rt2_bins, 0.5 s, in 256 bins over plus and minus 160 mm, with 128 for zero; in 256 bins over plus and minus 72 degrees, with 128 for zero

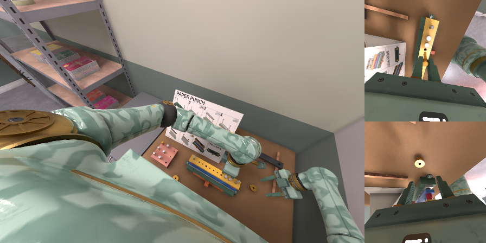R 399 -251 111, -25 43 -87, -87 -50 0, 55. L 331 -40 219, 0 0 -100, -100 -1 0, 13. Base. Camera 77 40 788, 53 33 -78, 53 -85 0

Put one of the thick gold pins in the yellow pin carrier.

0 128 128 128 128 128 128 127 128 128 112 126 127 128 236 128 128 128
